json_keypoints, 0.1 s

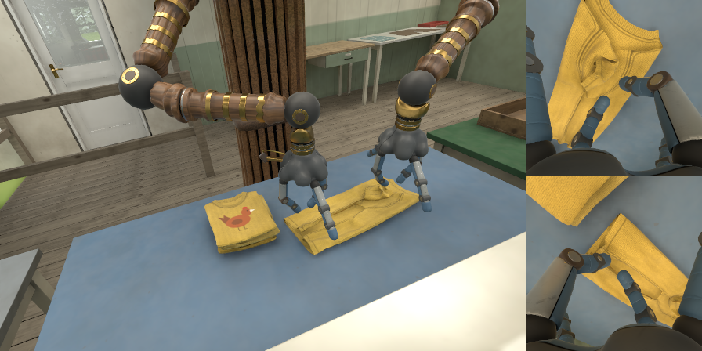R 555 -169 92, -3 0 -100, -3 100 0, 22, tips 0 -21 179, 146 0 158, 0 21 178, -144 0 160. L 576 124 91, -7 0 -100, 17 99 -1, 28, tips 0 24 179, 140 0 163, 0 -24 179, -145 0 158. Base. Camera 1093 -437 586, -81 24 -54, 35 93 -11
{"right": {"points": [558.6, -169.1, 212.1, 555.3, -189.8, 92.1, 554.2, -147.9, 92.3], "thumb": [0.0, -20.6, 178.6], "index": [145.7, 0.0, 157.7], "middle": [0.1, 20.9, 178.5], "ring": [-143.7, 0.0, 159.7]}, "left": {"points": [584.0, 124.5, 211.0, 579.7, 147.9, 90.9, 571.5, 100.5, 91.6], "thumb": [0.0, 23.9, 178.8], "index": [140.0, -0.4, 162.8], "middle": [0.1, -23.8, 178.5], "ring": [-145.4, 0.0, 157.8]}, "base": [0.0, 0.0, 0.000]}

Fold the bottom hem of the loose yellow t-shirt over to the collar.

{"right": {"points": [559.0, -169.3, 212.1, 555.7, -190.1, 92.1, 554.5, -147.9, 92.2], "thumb": [0.0, -20.9, 178.7], "index": [146.0, 0.0, 157.4], "middle": [0.1, 20.7, 178.5], "ring": [-145.5, 0.0, 157.6]}, "left": {"points": [583.2, 124.4, 211.2, 578.8, 147.7, 91.1, 570.6, 100.4, 91.8], "thumb": [0.0, 24.3, 178.5], "index": [145.6, -0.4, 157.1], "middle": [0.4, -24.4, 178.2], "ring": [-145.7, 0.0, 157.5]}}
